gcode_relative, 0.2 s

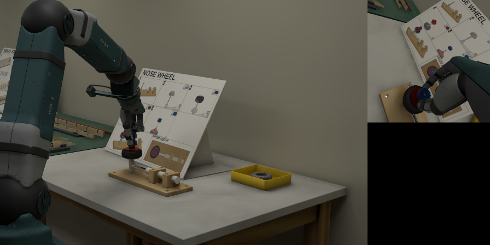R 522 331 955, 0 0 -100, 83 56 0, 10, tips 12 28 125, 19 62 125, 7 44 72. Base. Camera -364 -1057 1314, 60 78 -18, 80 -61 2

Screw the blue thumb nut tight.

G91 G1 X0.0 Y0.0 Z0.0 A0.0 B0.0 C0.0 S0.0
M100 (thumb) 1.2 0.1 -0.2
